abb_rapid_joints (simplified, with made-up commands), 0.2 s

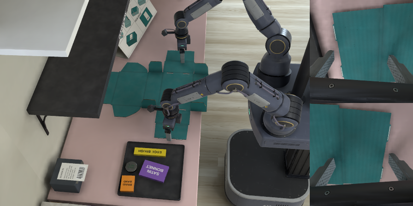R joints 13 40 8 87 -28 55 2, 525 -277 22, 0 4 -100, 13 -99 -4, 100. L joints -9 43 -13 87 -12 52 -1, 532 207 22, 0 -3 -100, -15 -99 3, 100. Torso joints 484. Base. Camera 390 1137 1412, 13 -61 -78, -99 -12 -7
T_ROB_R: MoveAbsJ [12.6,39.7,7.6,86.6,-27.9,55.2,2.2], v10, fine, tool0;
T_ROB_R: g_MoveTo 100.2;
T_ROB_L: MoveAbsJ [-9.2,42.9,-12.9,86.8,-12.2,51.6,-1.5], v10, fine, tool0;
T_ROB_L: g_MoveTo 99.9;
Set_torso [483.7];
Set_base [0.0,0.0,0.0];

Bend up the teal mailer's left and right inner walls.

T_ROB_R: MoveAbsJ [12.2,40.7,7.2,87.1,-28.3,53.8,3.0], v50, fine, tool0;
T_ROB_L: MoveAbsJ [-9.4,44.1,-12.9,87.2,-12.2,50.0,-0.9], v60, fine, tool0;
Set_base [-0.1,-0.2,0.0];
